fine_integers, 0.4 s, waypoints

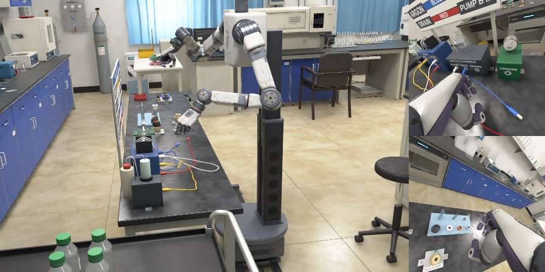R 436 -288 334, 0 0 -100, 84 -55 0, 12, tips 17 28 107, 18 66 108, 6 44 74, -10 40 66, -21 39 60. L 423 266 88, 19 -24 -95, -77 -64 1, 12, tips 17 -28 106, 17 -67 108, 6 -43 75, -10 -40 66, -22 -39 59. Base. Camera 584 2206 725, -13 -94 -32, -99 15 -3
43610,-28801,33378,-27607,-14972,-66,1243,1701,2757,10652,1769,6645,10784,609,4355,7422,-969,4017,6586,-2132,3906,5969,42343,26567,8815,26918,-12527,4184,1220,1695,-2775,10617,1744,-6664,10764,618,-4326,7454,-1003,-4009,6607,-2170,-3938,5916,0,0,0

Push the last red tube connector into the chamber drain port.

43632,-28812,33364,-27609,-14971,-62,1245,1708,2751,10653,1767,6637,10786,652,4378,7432,-975,4032,6533,-2100,3911,5949,38897,17301,7467,22440,-18317,3851,1264,1689,-2746,10601,1743,-6645,10763,615,-4402,7433,-1005,-4014,6623,-2135,-3961,5930,-1,0,-1
